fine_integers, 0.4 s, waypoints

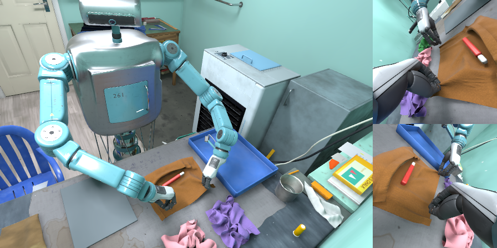R 577 -40 46, 7 2 -100, 21 98 3, 0, tips 15 46 123, 22 55 126, 4 53 125. L 575 170 46, 7 -1 -100, -48 88 -4, 0, tips 15 -44 122, 19 -57 125, 4 -55 124. Base. Camera 945 -253 814, -62 46 -64, 53 84 9
57737,-4016,4577,3293,30544,360,0,1533,4607,12268,2187,5548,12587,421,5334,12464,57543,17002,4567,-7633,29750,-362,0,1492,-4380,12234,1946,-5686,12499,408,-5476,12380,0,0,0

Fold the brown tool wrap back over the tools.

56576,-4017,6509,3827,30036,164,0,1594,4625,12307,2100,4918,12474,378,5251,12517,56491,17008,6477,-7135,29430,-479,0,1830,-6155,11351,1958,-3997,11790,477,-4991,12155,43,4,0
